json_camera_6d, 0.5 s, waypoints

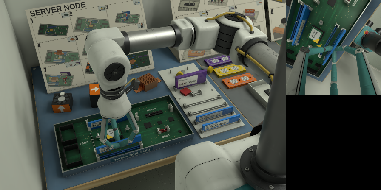R -68 137 869, 2 71 70, 34 65 -67, 1, tips 0 -8 198, 4 5 197, -4 5 197. Camera 1575, -2 -75 -66
{"arm": {"position": [-0.068, 0.137, 0.869], "rotation": [0.939, -0.253, 0.234, 0.344, 0.653, -0.675], "gripper": 0.001, "thumb": [0.000, -0.008, 0.198], "index": [0.004, 0.005, 0.197], "middle": [-0.004, 0.005, 0.197]}}

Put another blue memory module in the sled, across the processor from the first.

{"arm": {"position": [-0.068, 0.150, 0.881], "rotation": [0.939, -0.246, 0.241, 0.345, 0.653, -0.675], "gripper": 0.021, "thumb": [0.000, 0.011, 0.190], "index": [-0.018, -0.010, 0.185], "middle": [0.017, -0.010, 0.186]}}
